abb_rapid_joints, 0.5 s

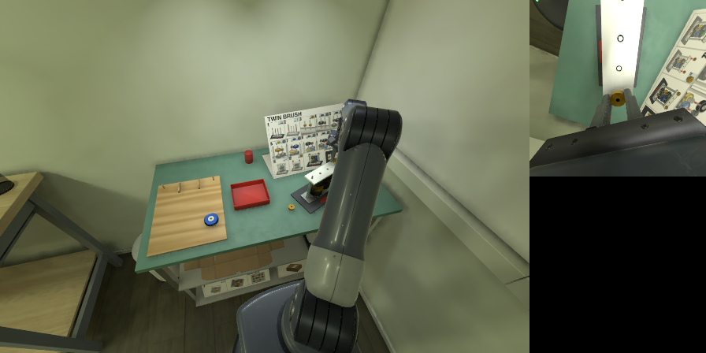R joints 35 51 53 0 77 -164, 539 -332 989, -1 1 -100, 78 63 0, 25. Torso joints 516. Base. Head -16 46. Camera 19 130 1543, 67 -19 -72, -28 -96 0
MoveAbsJ [34.8,51.2,52.7,0.1,76.7,-163.8], vmax, fine, tool0;
g_MoveTo 25.3;
Set_torso [516.5];
Set_base [0.0,0.0,0.0];
Set_head [-16.0,46.0];

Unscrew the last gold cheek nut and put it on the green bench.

MoveAbsJ [35.0,50.0,52.5,0.3,77.6,-164.2], vmax, fine, tool0;
g_MoveTo 16.4;
Set_base [0.0,-0.1,0.0];
Set_head [-16.1,45.9];
